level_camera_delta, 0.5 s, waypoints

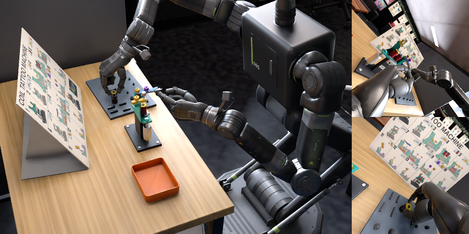R -209 889 1267, -3 100 -1, -92 -3 -39, 8, tips 15 30 124, 15 62 125, 7 44 71, -10 40 64, -22 39 58. L -6 822 1185, -42 -13 90, 90 2 43, 0, tips 33 -78 95, 28 -110 121, 6 -40 64, -10 -38 59, -22 -38 54. Base. Camera 1798, 0 62 78, 100 0 0

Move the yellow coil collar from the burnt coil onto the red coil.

R500497500500500500496t500503499i500498499m500500500r500500500l500500500 L500500500500500500500t500500501i500500500m500500500r500501500l500500500 B500500500
